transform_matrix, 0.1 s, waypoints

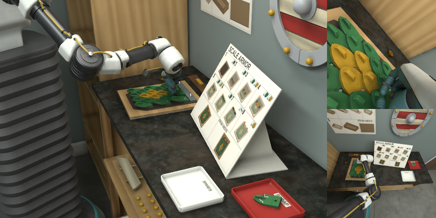R 437 -434 33, 24 -4 -97, 49 87 9, 0, tips 17 36 106, 19 55 108, 7 44 66, -10 42 59, -22 40 53. Base. Camera -675 -1574 748, 61 66 -44, 72 -69 -4
matrix: -0.839 0.489 0.239 0.437 0.495 0.868 -0.039 -0.434 -0.226 0.085 -0.970 0.033; gripper: 0.000; thumb: 0.017 0.036 0.106; index: 0.019 0.055 0.108; middle: 0.007 0.044 0.066; ring: -0.010 0.042 0.059; little: -0.022 0.040 0.053
base: 0.000 0.000 0.000

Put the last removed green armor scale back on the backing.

matrix: -0.839 0.490 0.238 0.437 0.495 0.868 -0.039 -0.434 -0.226 0.085 -0.970 0.033; thumb: 0.018 0.039 0.105; index: 0.020 0.052 0.106; ring: -0.010 0.042 0.058; little: -0.021 0.040 0.053
base: 0.000 0.000 0.001
